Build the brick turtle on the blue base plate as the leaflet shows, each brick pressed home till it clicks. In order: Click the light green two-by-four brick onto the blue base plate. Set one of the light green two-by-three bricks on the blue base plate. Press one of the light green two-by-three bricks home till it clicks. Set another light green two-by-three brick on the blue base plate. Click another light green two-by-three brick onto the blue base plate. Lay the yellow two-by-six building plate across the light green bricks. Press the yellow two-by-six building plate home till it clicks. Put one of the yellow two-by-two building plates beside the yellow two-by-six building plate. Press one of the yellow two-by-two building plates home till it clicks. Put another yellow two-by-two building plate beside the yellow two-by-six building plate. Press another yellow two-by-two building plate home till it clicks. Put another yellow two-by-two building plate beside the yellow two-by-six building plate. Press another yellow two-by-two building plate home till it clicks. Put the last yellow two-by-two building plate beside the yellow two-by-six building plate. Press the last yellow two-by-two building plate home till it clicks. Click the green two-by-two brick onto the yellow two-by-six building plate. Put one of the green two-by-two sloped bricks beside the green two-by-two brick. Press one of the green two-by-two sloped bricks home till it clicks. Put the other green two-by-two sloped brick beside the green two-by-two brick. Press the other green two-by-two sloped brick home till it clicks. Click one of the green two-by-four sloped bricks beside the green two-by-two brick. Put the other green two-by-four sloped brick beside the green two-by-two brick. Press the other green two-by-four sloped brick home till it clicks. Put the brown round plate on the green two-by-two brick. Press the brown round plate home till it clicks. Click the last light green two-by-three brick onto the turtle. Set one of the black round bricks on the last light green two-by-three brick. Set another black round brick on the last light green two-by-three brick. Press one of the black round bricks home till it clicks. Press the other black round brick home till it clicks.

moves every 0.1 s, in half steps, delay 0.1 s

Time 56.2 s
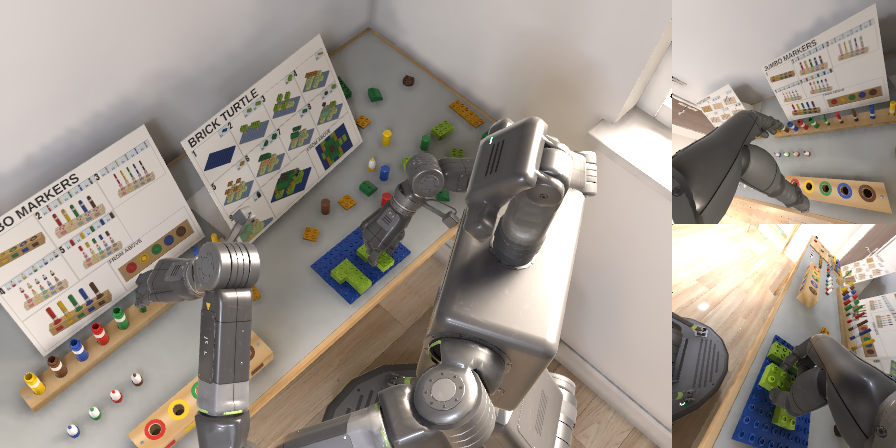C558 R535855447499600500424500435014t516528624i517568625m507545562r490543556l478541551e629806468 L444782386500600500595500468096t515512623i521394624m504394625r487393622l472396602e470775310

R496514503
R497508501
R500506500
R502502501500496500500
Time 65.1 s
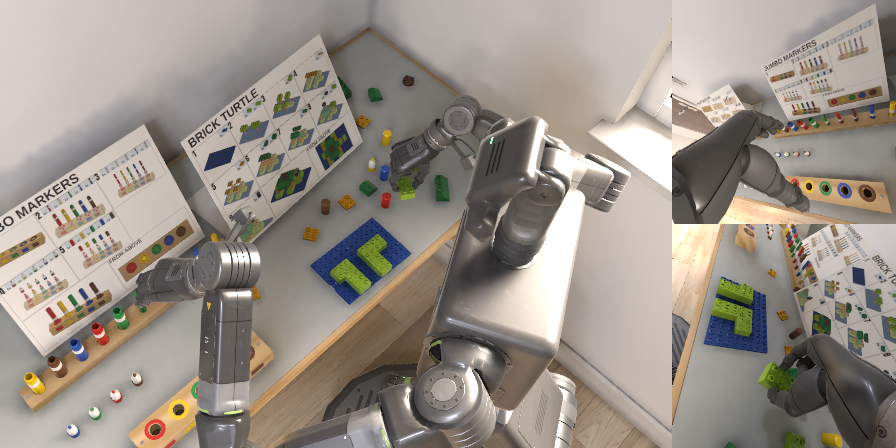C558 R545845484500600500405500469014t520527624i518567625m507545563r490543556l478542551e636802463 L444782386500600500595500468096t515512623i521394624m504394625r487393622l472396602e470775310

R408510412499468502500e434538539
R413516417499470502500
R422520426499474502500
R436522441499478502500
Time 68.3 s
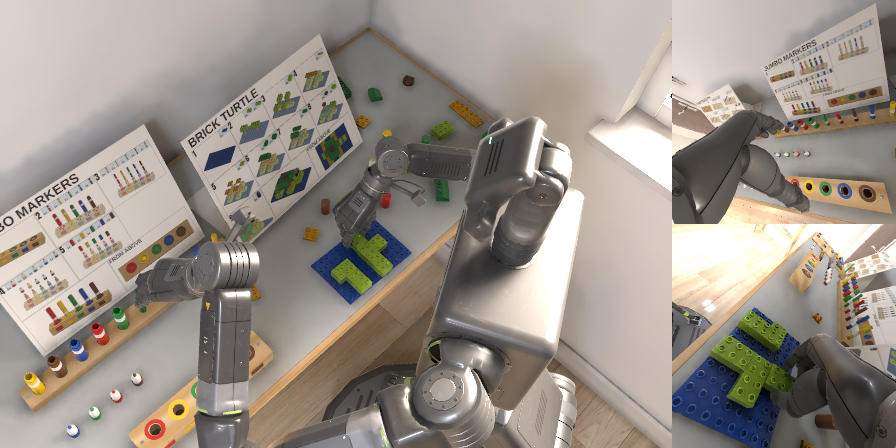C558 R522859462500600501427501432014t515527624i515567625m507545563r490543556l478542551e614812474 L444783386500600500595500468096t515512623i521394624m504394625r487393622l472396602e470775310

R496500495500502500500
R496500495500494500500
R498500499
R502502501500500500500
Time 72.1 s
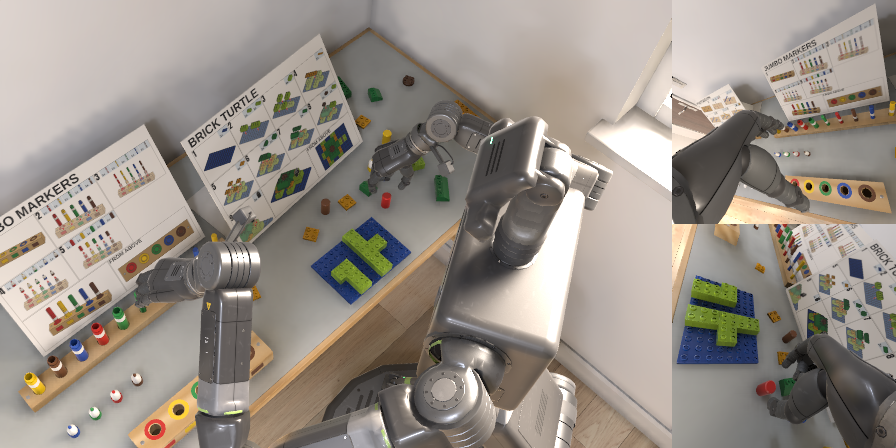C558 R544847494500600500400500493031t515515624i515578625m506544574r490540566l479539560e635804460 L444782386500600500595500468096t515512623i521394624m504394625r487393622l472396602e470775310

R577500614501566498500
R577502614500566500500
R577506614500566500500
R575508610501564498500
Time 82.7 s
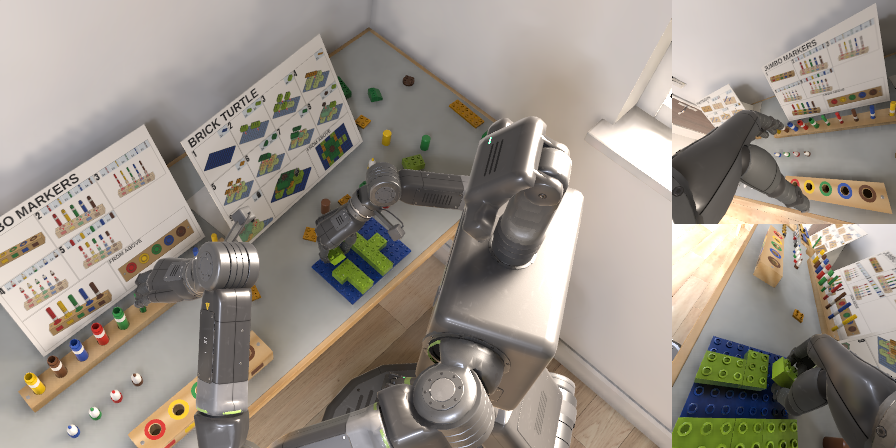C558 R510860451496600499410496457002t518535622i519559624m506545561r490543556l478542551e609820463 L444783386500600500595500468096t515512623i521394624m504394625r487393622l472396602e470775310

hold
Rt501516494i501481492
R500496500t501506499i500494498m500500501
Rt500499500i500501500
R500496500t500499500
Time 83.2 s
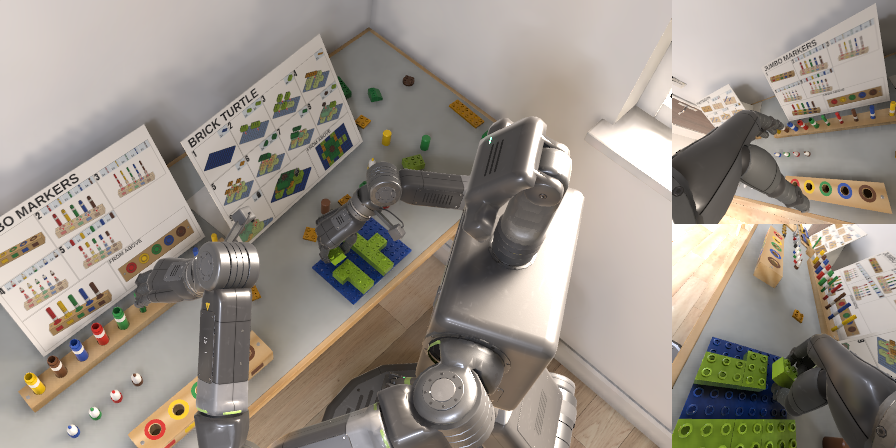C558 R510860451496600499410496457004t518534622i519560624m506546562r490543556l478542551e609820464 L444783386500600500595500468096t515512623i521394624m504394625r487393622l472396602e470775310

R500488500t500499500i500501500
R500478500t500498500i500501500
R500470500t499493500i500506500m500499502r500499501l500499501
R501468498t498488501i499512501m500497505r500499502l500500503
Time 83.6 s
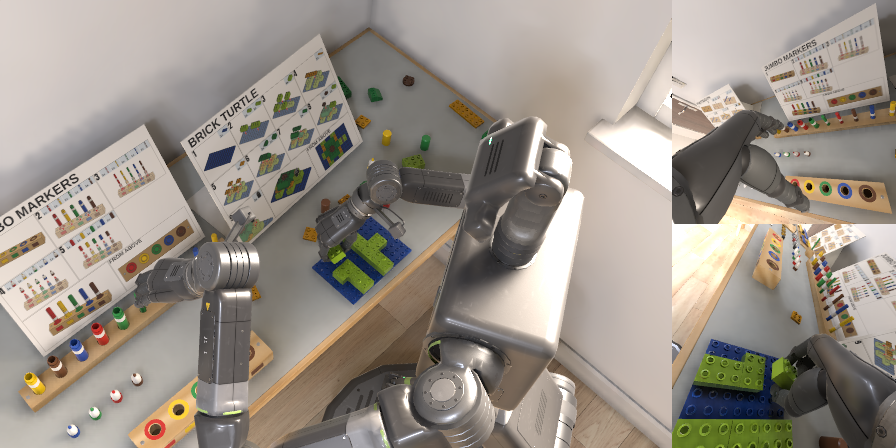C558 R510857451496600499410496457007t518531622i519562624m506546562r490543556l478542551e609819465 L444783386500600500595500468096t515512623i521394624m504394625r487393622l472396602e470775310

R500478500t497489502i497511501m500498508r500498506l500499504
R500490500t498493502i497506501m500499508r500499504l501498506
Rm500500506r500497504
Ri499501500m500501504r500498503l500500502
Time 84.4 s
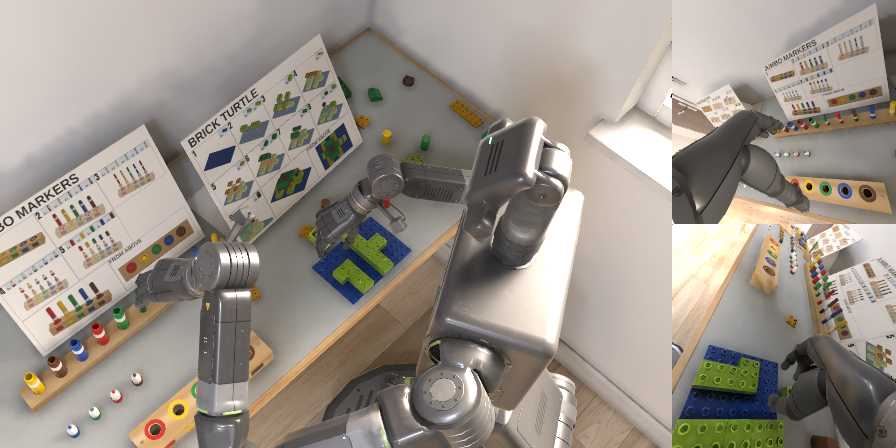C558 R510854451496600499410496457023t515521624i515574625m506544574r490539564l478539559e608819466 L444783386500600500595500468096t515512623i521394624m504394625r487393622l472396602e470775310

Rt500511500i500488500
Rt500503499i500496499r500500499l500500499
R500500500t500499500i500498500r499500500l501500500
Rt500501500i500499500r500501500l501500500
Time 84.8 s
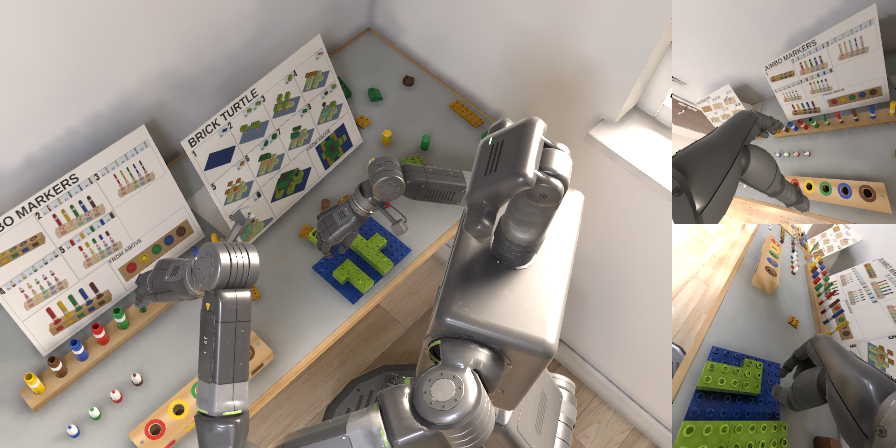C558 R510854450496600499410496457003t515534624i516560626m506544574r490540566l479539560e609819465 L444783386500600500595500468096t515512623i521394624m504394625r487393622l472396602e470775310

Rt501505499i501494499m500500499r500500499
Rt500501500i500499500m501500500r501500500l499500500
Rt500501500i500498500m501500500l499500500
Rt500505499i501495499m500500499r500500499l500500499
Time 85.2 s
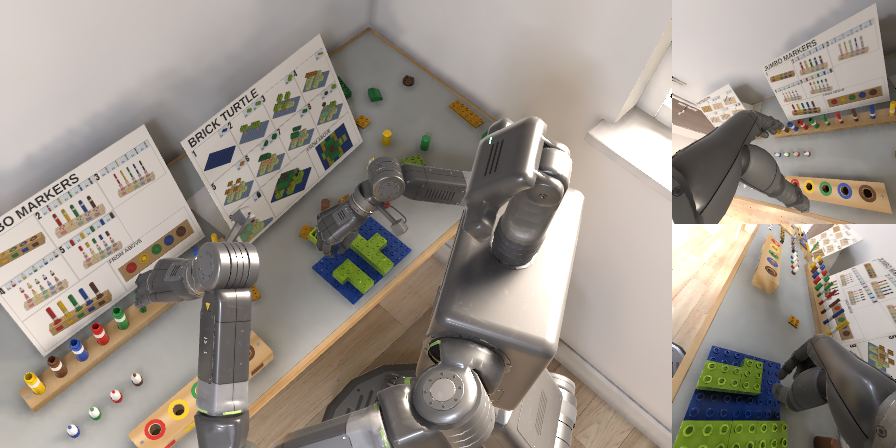C558 R510854450496600499410496457000t516535624i516557625m507544574r490540566l479539560e609819465 L444783386500600500595500468096t515512623i521394624m504394625r487393622l472396602e470775310

Rt500499500i500499500m499500500r499500500l501500500
R500502500t500500501i500502500
R500508500i499504501m500500501r500500501
R501518498e502504488
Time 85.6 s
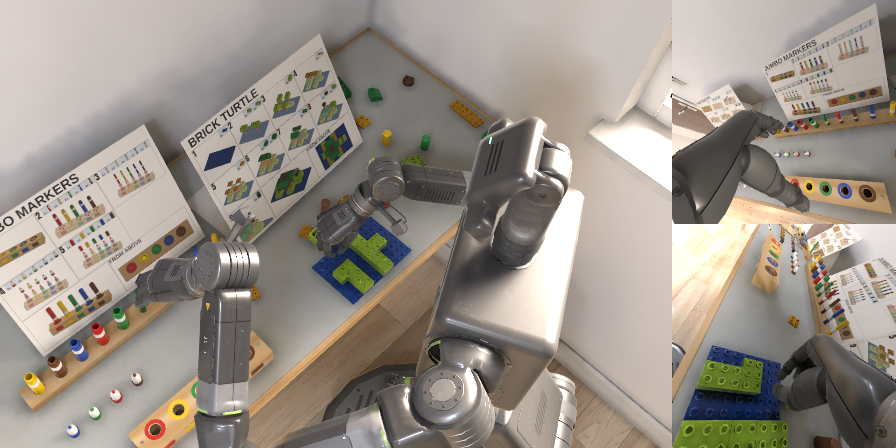C558 R510855450496600499410496457000t515535625i516557625m506544574r490540566l479539559e609819465 L444783386500600500595500468096t515512623i521394624m504394625r487393622l472396602e470775310

R501528498
R500526500
R500514500
hold
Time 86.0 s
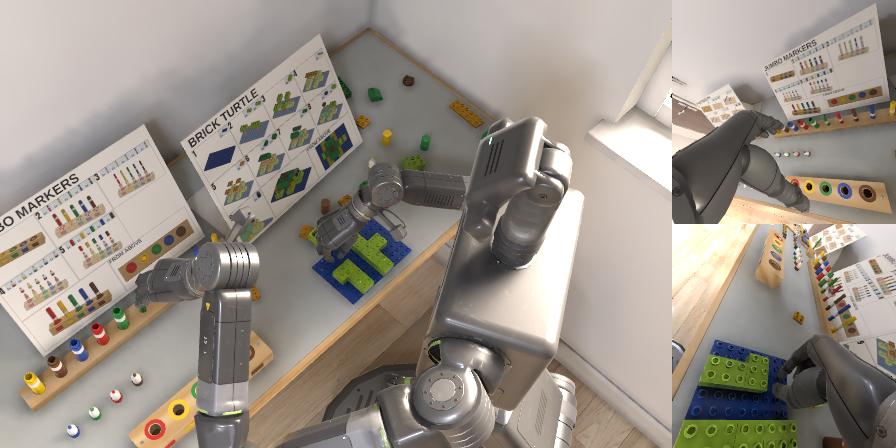C558 R510860450496600499410496457000t515536625i516558626m506544574r490540566l479539560e610820463 L444783386500600500595500468096t515512623i521394624m504394625r487393622l472396602e470775310

hold
hold
R500480500t500497500i500503500
R500460500
R498448499
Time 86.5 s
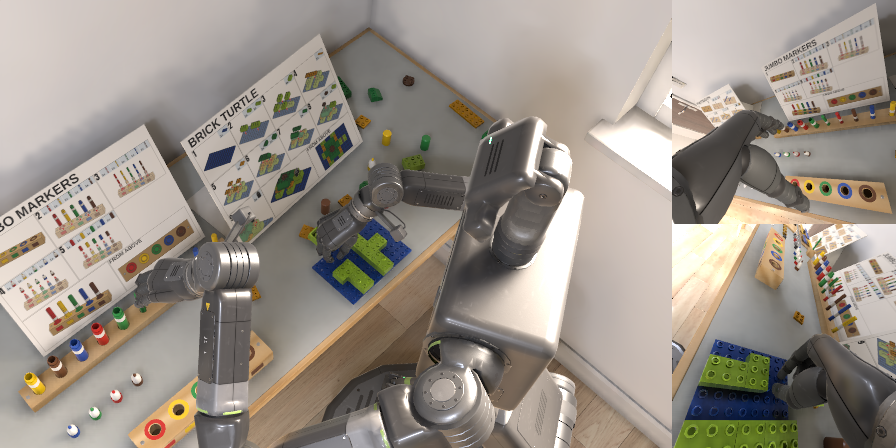C558 R511857450496600499410496457002t515534625i516559625m506544574r490540566l479539560e609819464 L444783386500600500595500468096t515512623i521394624m504394625r487393622l472396602e470775310

R500452500
R500470500
hold
hold
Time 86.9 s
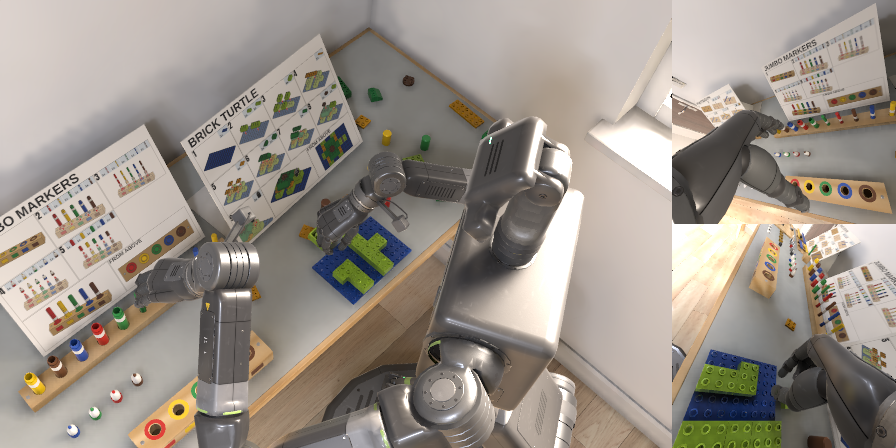C558 R510850450496600499410496457004t515533625i516561626m506544574r490540566l479539560e608819466 L444783386500600500595500468096t515512623i521394624m504394625r487393622l472396602e470775310

R500498500
hold
R498494504505498503500t500496500i499505500
R494488508514492508500t500490500i499510500
R489488517526484514500t500485500i499515500
R485494528539478521500
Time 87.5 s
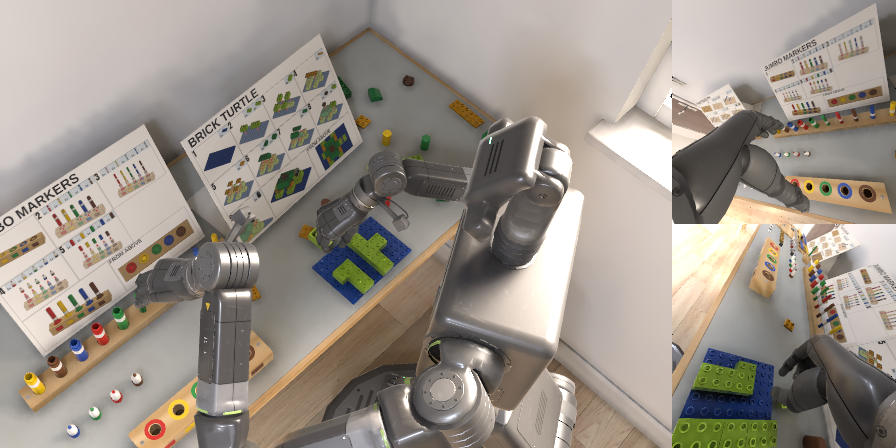C558 R509848451493600505411496454013t515527625i515567626m506544574r490540566l479539560e608818468 L444783386500600500595500468096t515512623i521394624m504394625r487393622l472396602e470775310

R482502534546474529500e522484514
R481508535546472533500e530482512
R485514533540472531500e532480513
R489514526531478526500e527480512
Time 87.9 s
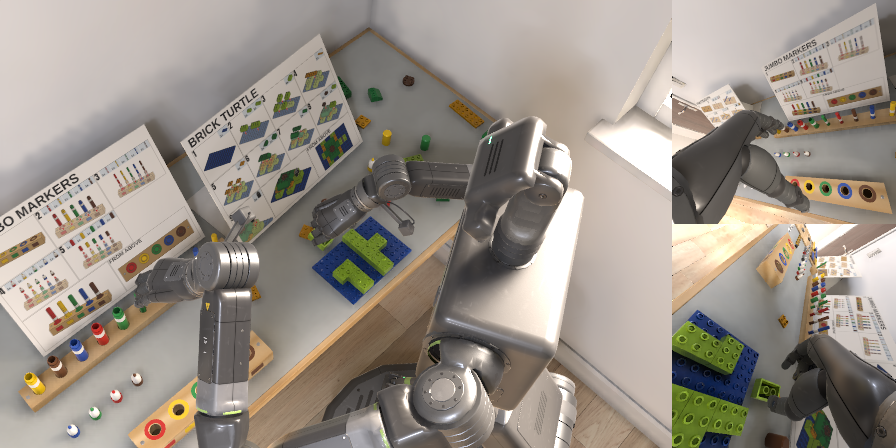C558 R505849459470590531422496437028t515517625i515576626m506544574r490540566l479539560e613815471 L444783386500600500595500468096t515512623i521394624m504394625r487393622l472396602e470775310

R493510517522486519500
hold
R499500502
R500500500500500500500
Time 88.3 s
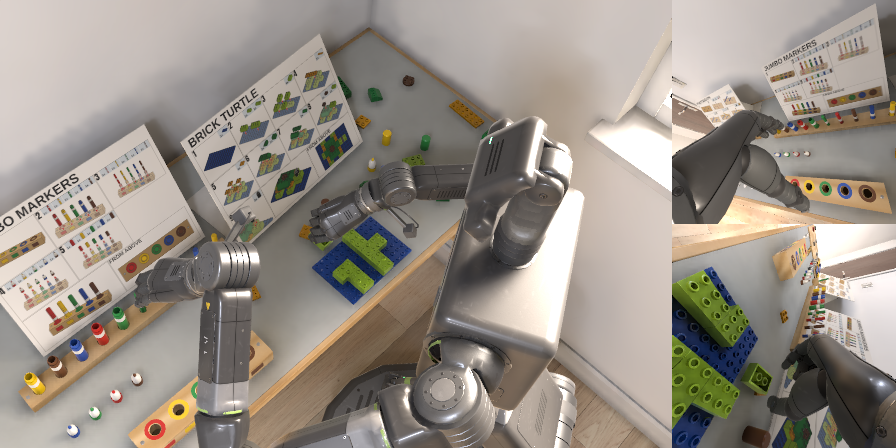C558 R503851462458582539428497430028t515517625i515576626m506544574r490540566l479539560e615813472 L444783386500600500595500468096t515512623i521394624m504394625r487393622l472396602e470775310

hold
R498500499502498501500
R493508501506494501500
R488518501512488502500
R490536502
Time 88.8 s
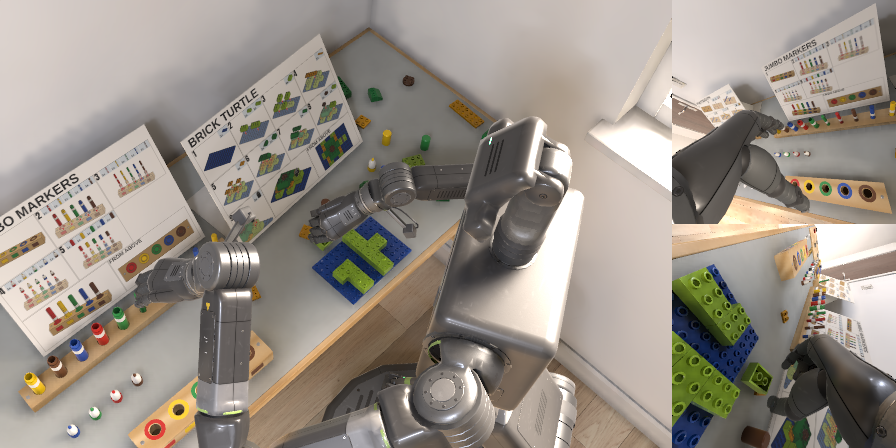C558 R502852463457581540430498428028t515517625i515576626m506544574r490540566l479539560e614813473 L444783386500600500595500468096t515512623i521394624m504394625r487393622l472396602e470775310

R497546501
R500544500
R501532498
R501516498
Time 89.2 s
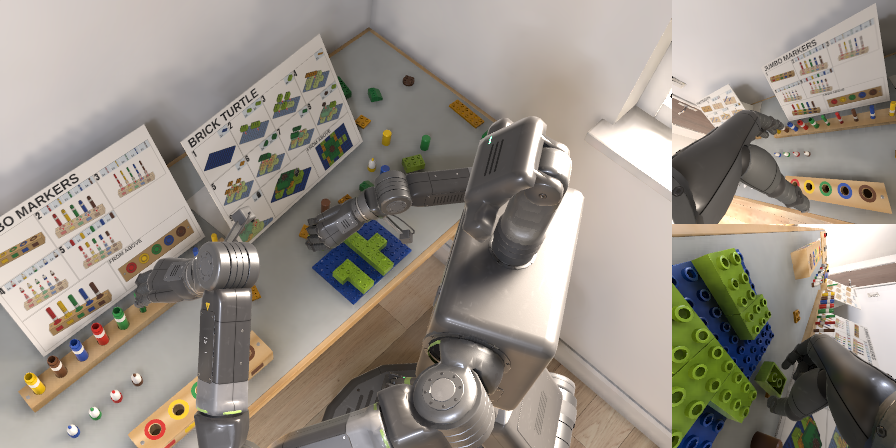C558 R501860463455579542433500426028t515517625i515576626m506544574r490540566l479539560e614813472 L444783386500600500595500468096t515512623i521394624m504394625r487393622l472396602e470775310

hold
hold
hold
Rt500507500i500494500
hold
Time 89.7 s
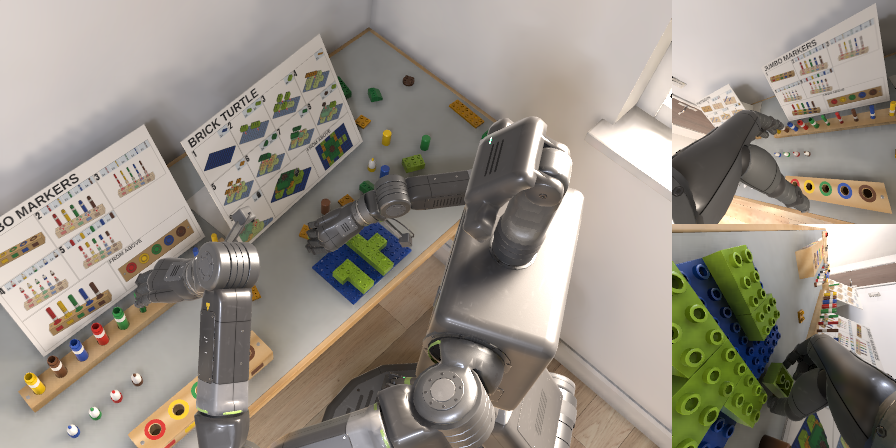C558 R502861463455579541432500426026t515518625i515575626m506544574r490540566l479539560e614813472 L444783386500600500595500468096t515512623i521394624m504394625r487393622l472396602e470775310

Rt500507500i500494500
Rt500506500i500494500
Rt500506500i500494500
Rt500502499i500498499
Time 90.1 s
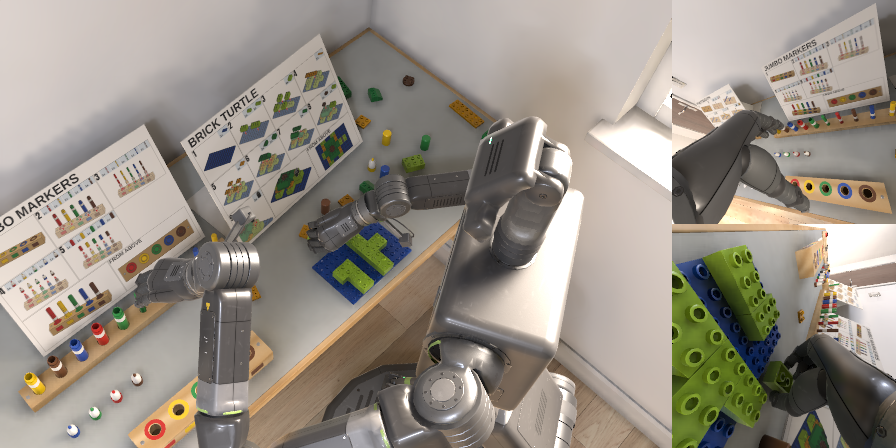C558 R502861463455579541432500426016t515525625i515569626m506544574r490540566l479539560e614813472 L444783386500600500595500468096t515512623i521394624m504394625r487393622l472396602e470775310

Rt500508498i501492498m500500499r500500499l500500499
Rt501516495i502484495m500500497r500500497l500500497
Rt502521494i503480494
Ri503480494m500500497r500500497
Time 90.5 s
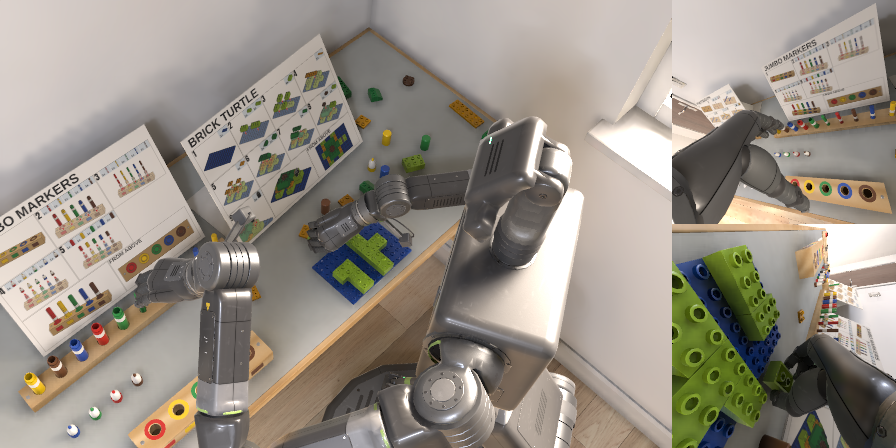C558 R502861463455579541432500426014t515527624i515568625m507544572r490540564l479539557e614813472 L444783386500600500595500468096t515512623i521394624m504394625r487393622l472396602e470775310

Rm500500497r500500497l501501497
Rm500500497
Rm500500497r500500497
Rm500500497r500500497l500500498
hold
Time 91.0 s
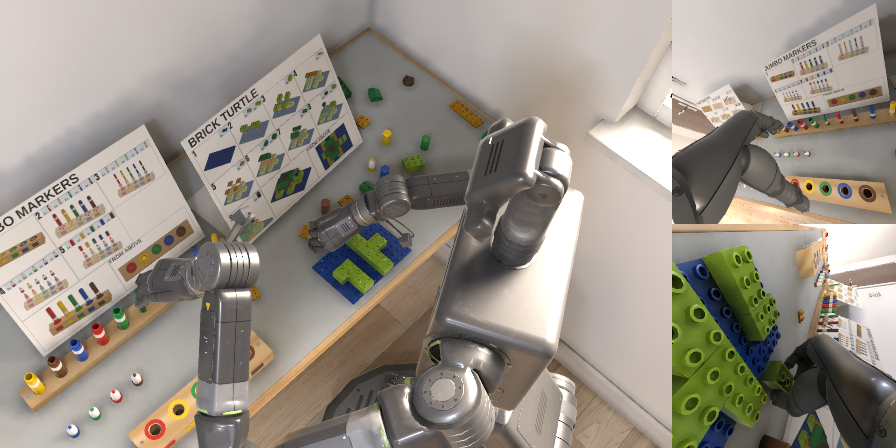C558 R502861463455579541432500426014t515527624i515568625m507544568r490540560l479540554e614813472 L444783386500600500595500468096t515512623i521394624m504394625r487393622l472396602e470775310

R500496500m500500497r500501498l500500498
R500480500
R499464497498500499500m500500497r499501498l500501499
R492460485485506485500
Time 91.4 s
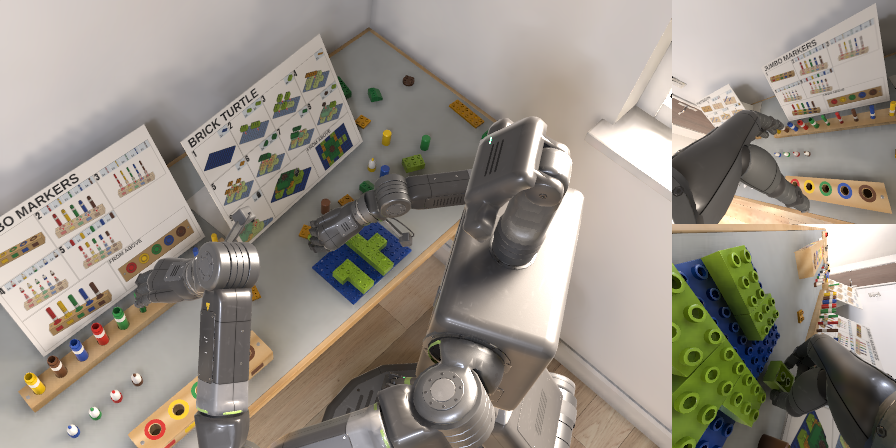C558 R502859463455579541432500426014t515527624i515568625m507544565r491541558l479540552e614813473 L444783386500600500595500468096t515512623i521394624m504394625r487393622l472396602e470775310

R486470472473514470500e445526498
R480478462461520459500m500501499r500502499l500501499e421536492
R479484455452522454500e411534489
R478490452448522454500e409528488
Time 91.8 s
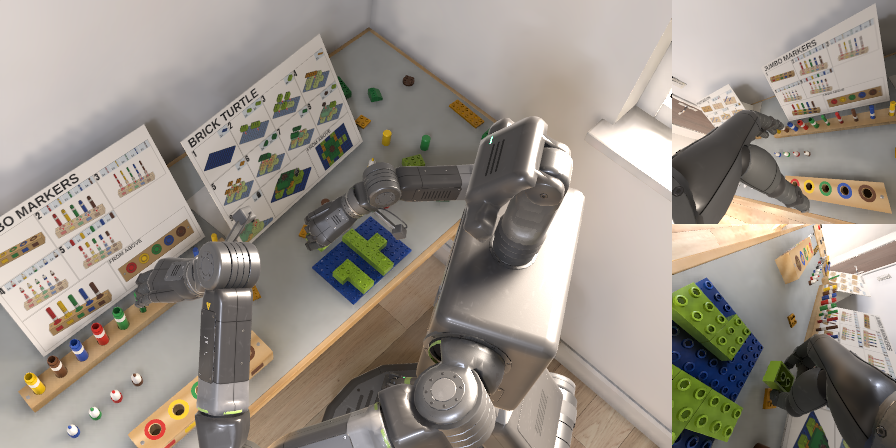C558 R500855458473591530427501432014t515527624i515568625m507544563r490541556l478541551e605817472 L444783386500600500595500468096t515512623i521394624m504394625r487393622l472396602e470775310

R478494452443524454500e414524483
R480500453442524455500e425520480
R481502456442524460500e436518475
R482504454440524463500e449518468
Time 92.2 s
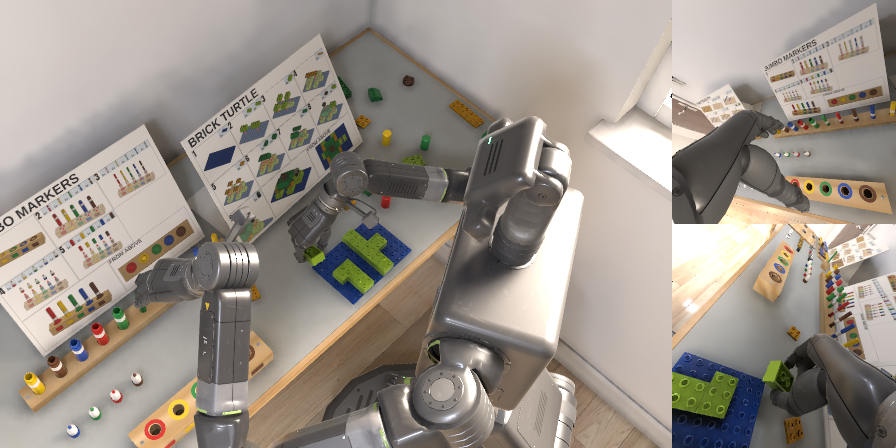C558 R497854446509599490416502446014t515527624i515568625m507545563r490543556l478542551e585823468 L444783386500600500595500468096t515512623i521394624m504394625r487393622l472396602e470775310

R483508455439524465500e458516464
R485512456438524467500
R485514456436524470500
R489516458439522474500
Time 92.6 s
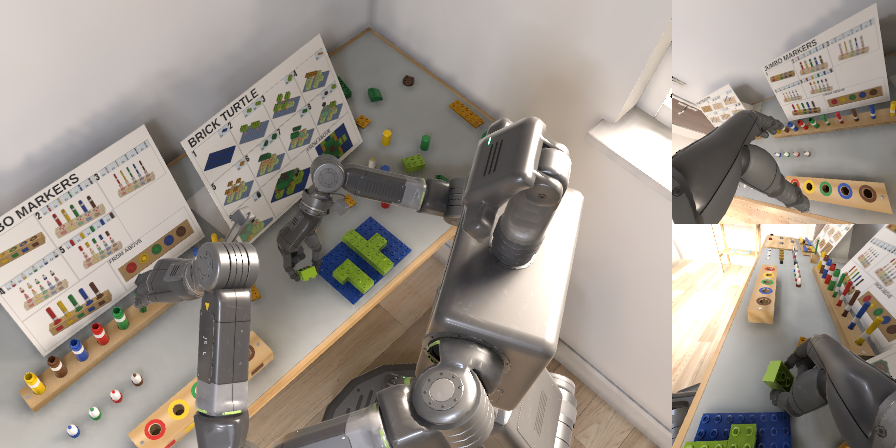C558 R494855435526581447409503460014t515527624i515568625m507545563r490543556l478542551e577826460 L444783386500600500595500468096t515512623i521394624m504394625r487393622l472396602e470775310

R491518461445520480500
R493520467452518483500e492508473
R495518475465514488500e498502490
R499510488480508494500
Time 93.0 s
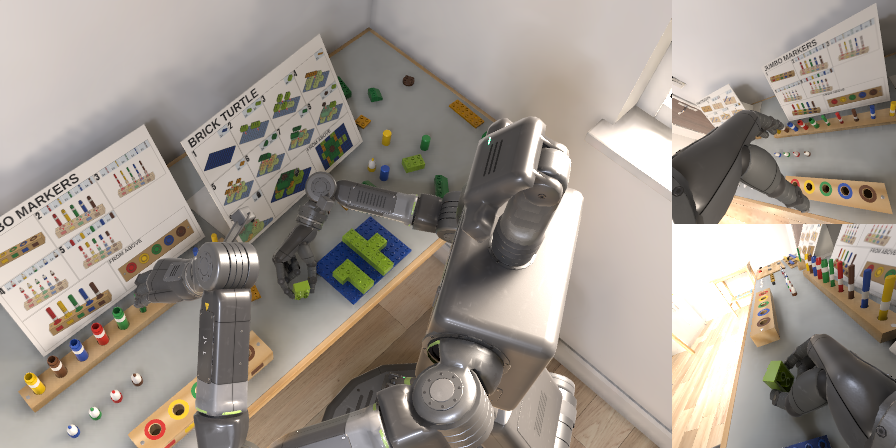C558 R492858427527554420405503470014t515527624i515568625m507545563r490543556l478542551e576827455 L444783386500600500595500468096t515512623i521394624m504394625r487393622l472396602e470775310

hold
hold
hold
hold
hold
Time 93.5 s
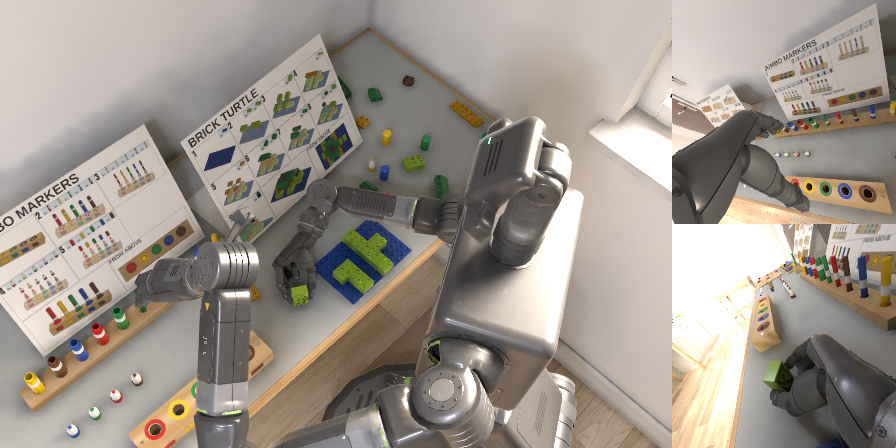C558 R491859425526546415404504473014t515527624i515568625m507545563r490543556l478542551e576827454 L444783386500600500595500468096t515512623i521394624m504394625r487393622l472396602e470775310

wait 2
R503508499
R503516499
R501516498
R503514499
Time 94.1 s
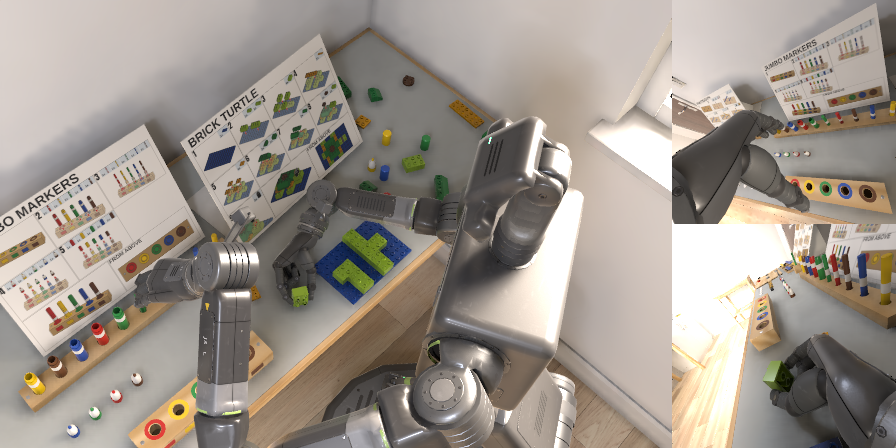C558 R491860425525547415404503473014t515527624i515568625m507545563r490543556l479541550e575827454 L444783386500600500595500468096t515512623i521394624m504394625r487393622l472396602e470775310

R503512499
hold
hold
Rt501515496i503485496
Rt500505499i501495499l500500501
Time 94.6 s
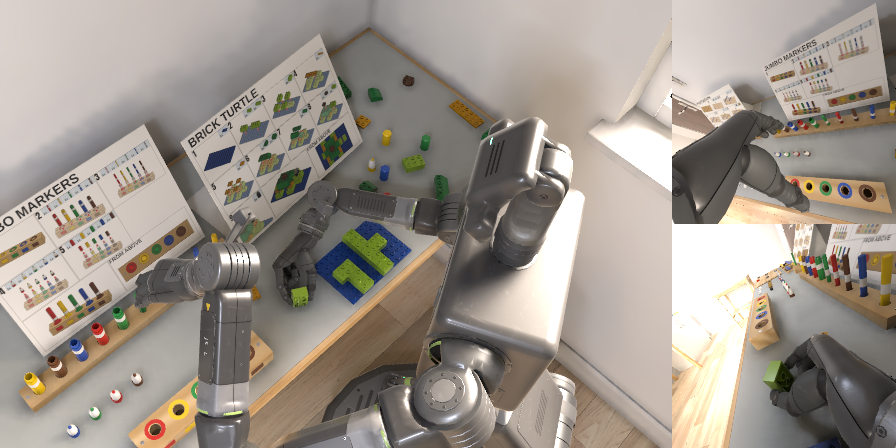C558 R491861425525548416404502473014t515527624i515568625m507545563r490543556l479541550e576827454 L444783386500600500595500468096t515512623i521394624m504394625r487393622l472396602e470775310

Rt500499500i500501500l500500501
Rt500499500i499501500l500500501
Rt500498500i499502500l499500500
Rt500498500i500502500
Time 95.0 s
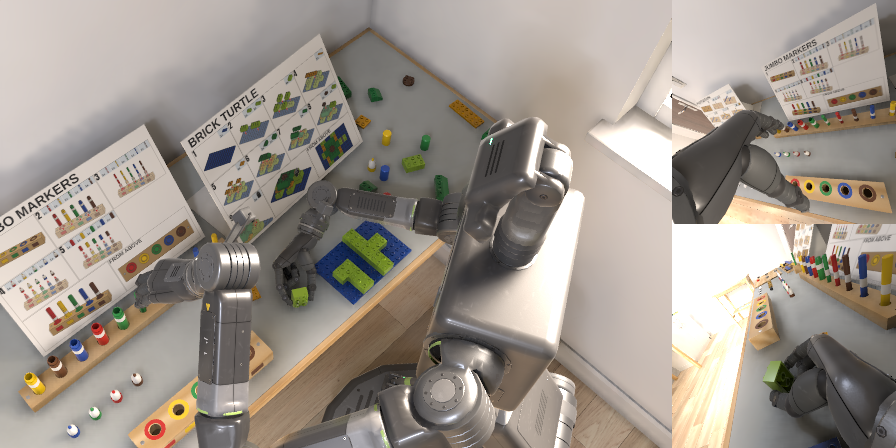C558 R491861425525548416404502473017t515525625i515570625m507545563r490543556l480541549e576827454 L444783386500600500595500468096t515512623i521394624m504394625r487393622l472396602e470775310

Rt500493500i500505500m500500502r500499502l500499502
Rt500491500i500508500m500499506r501497503l499499504
Ri500506500m500498507r500498506l499499507
Rm500499507r500499504l498499511
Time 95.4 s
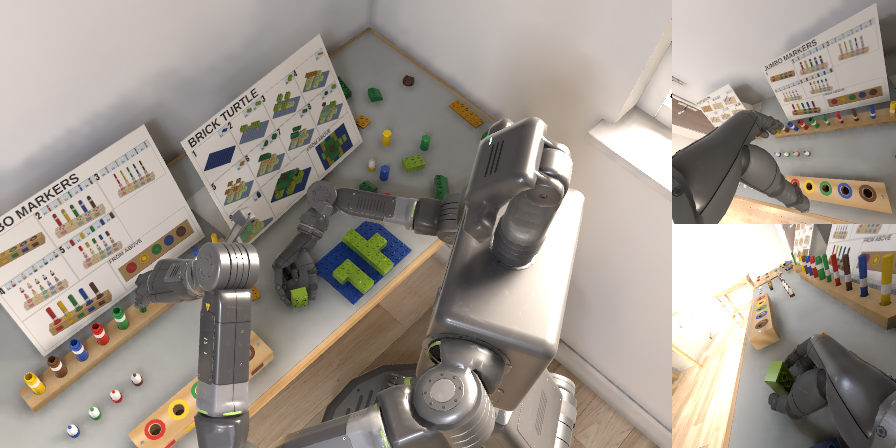C558 R491861425525548416404502473027t515518625i514576625m507544566r491541558l480540550e576827454 L444783386500600500595500468096t515512623i521394624m504394625r487393622l472396602e470775310

Rm500500506r500500503l498499511
Rr501500502
Rr501500502l497501507
Rr500500502l497502507
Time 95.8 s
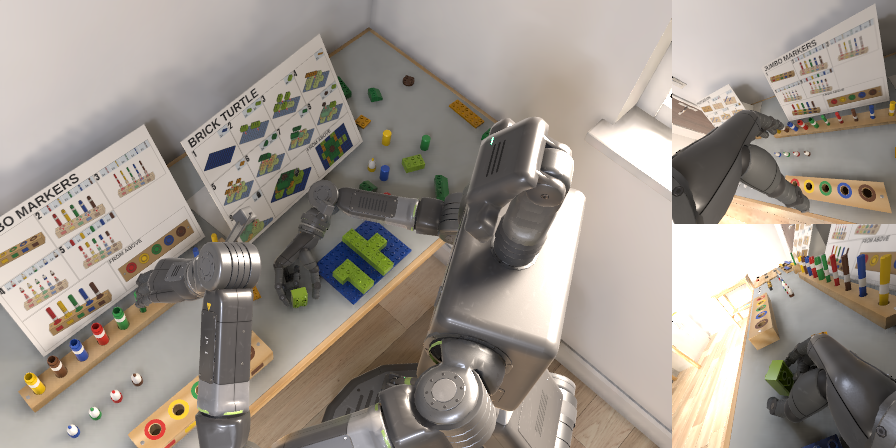C558 R492861426524548416404502474030t515515625i515578625m507543573r491540563l479537559e576827454 L444782386500600500595500468096t515512623i521394624m504394625r487393622l472396602e470775310

R499508497r500500502l497503506
Rr500500502l498503505
hold
Rl498502503
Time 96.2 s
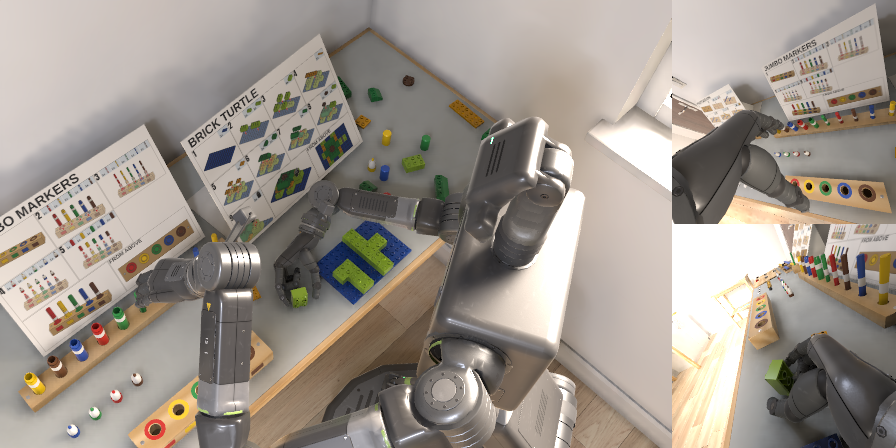C558 R492861426524548416403503474030t515515625i515578625m507544574r491541567l476538563e576827454 L444782386500600500595500468096t515512623i521394624m504394625r487393622l472396602e470775310

Rl498502503
hold
Rl499502501
Rl499502501
R499494497r501499499
R499470497l500502500
R499448497l501502499
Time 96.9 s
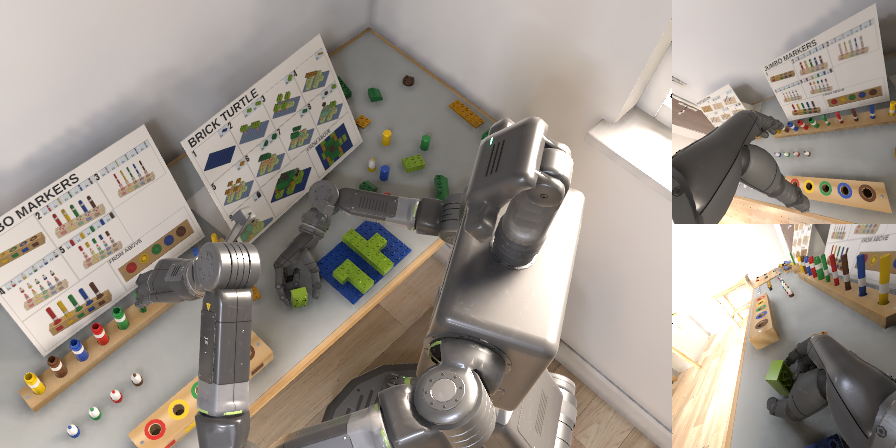C558 R492859425525547416404503474031t515515625i515578625m507544574r492540566l475540564e576827454 L444783386500600500595500468096t515512623i521394624m504394625r487393622l472396602e470775310

R498436499496498498500r501500500l501501498
R503450499l500499498
R502472501l500499499
Rl500499499
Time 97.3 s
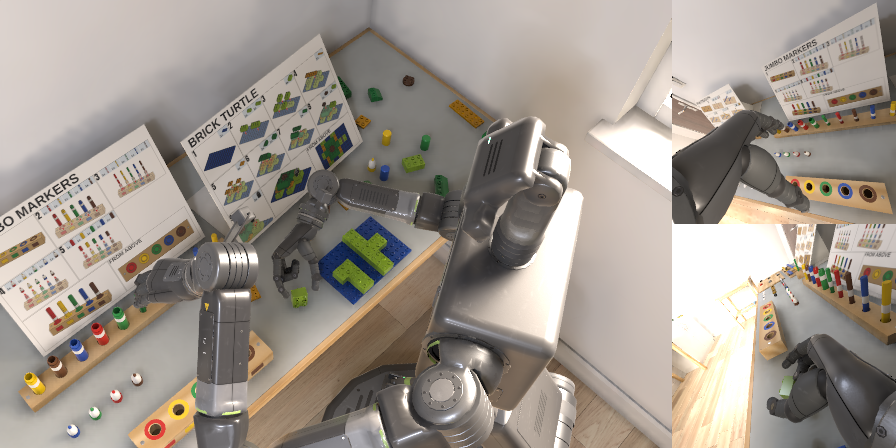C558 R491849425526546415404504473031t515515625i515578625m507544574r493540566l475540561e577827456 L444783386500600500595500468096t515512623i521394624m504394625r487393622l472396602e470775310

hold
hold
R502490496516500504500t500501500i500499500l501499499
R503482495533500511500t500506499i501494499r500500499l501500498
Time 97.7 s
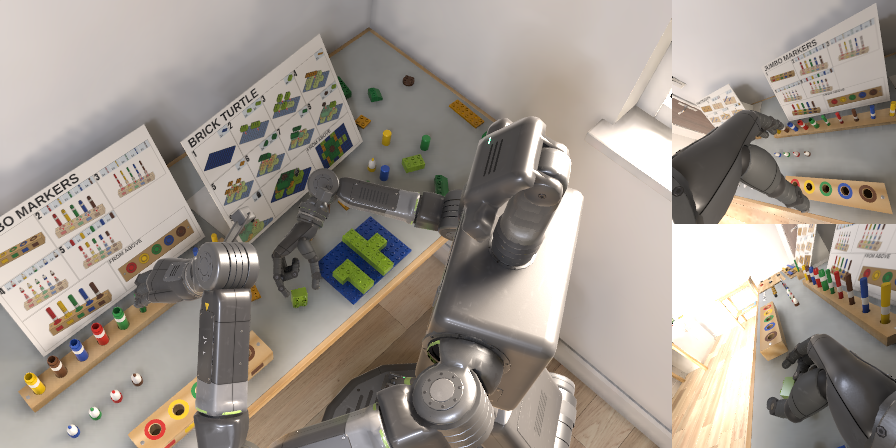C558 R491849425526549417404504473030t515515625i515578625m507544574r493540566l475539561e577827456 L444783386500600500595500468096t515512623i521394624m504394625r487393622l472396602e470775310

R503474495551498516500t500501500i500499500r499500500l501500499
R504470493561498517500r501500500
R503464490569498519500t500498500r501500500l500499500
R504466488572498523500i500501500
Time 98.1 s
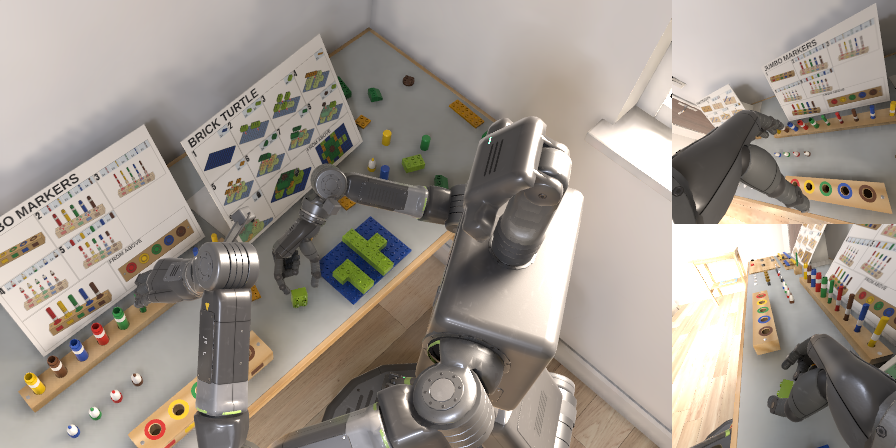C558 R492845425519580443404504473028t515517624i515577625m507544574r493540566l476539560e580826461 L444783386500600500595500468096t515512623i521394624m504394625r487393622l472396602e470775310

R504466488575496524500e489498508
R504468488576496523500r499500500l501500500e479500498
R503472486576498523500
R503480486576498523500
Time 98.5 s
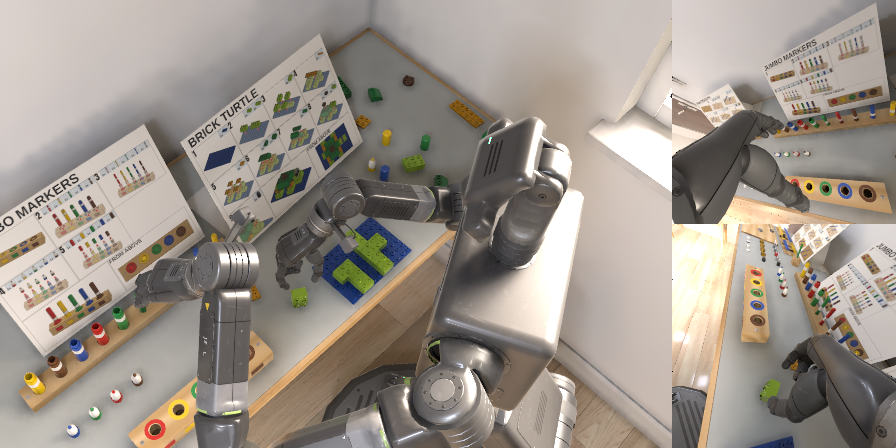C558 R492839424505600492404503473029t515517624i515577625m507544574r493540566l476539559e577825461 L444783386500600500595500468096t515512623i521394624m504394625r487393622l472396602e470775310

R502500488574498524500
R501518489574498524500
R503528490572498523500
R505528491569498523500r499500500l501500500
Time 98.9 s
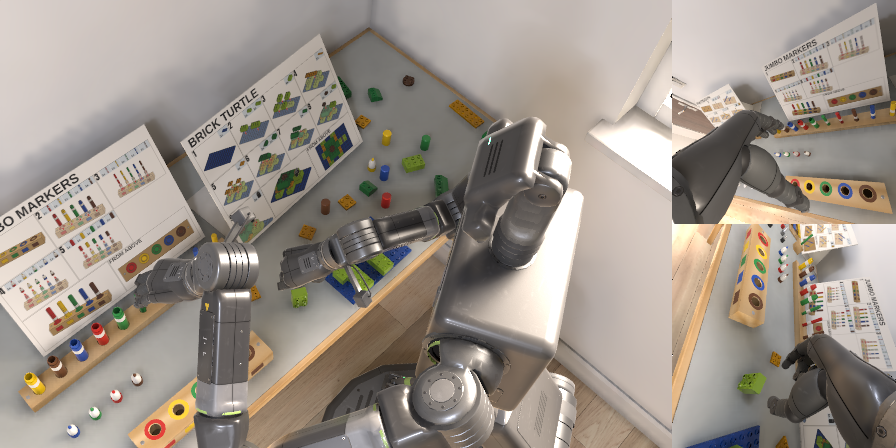C558 R491841423489590541404501472029t515517624i515577625m507544574r492540566l477539559e574826458 L444783386500600500595500468096t515512623i521394624m504394625r487393622l472396602e470775310

R504522493558498520500
R503516495544500515500r498500500l502500500
R501510498525500509500
hold
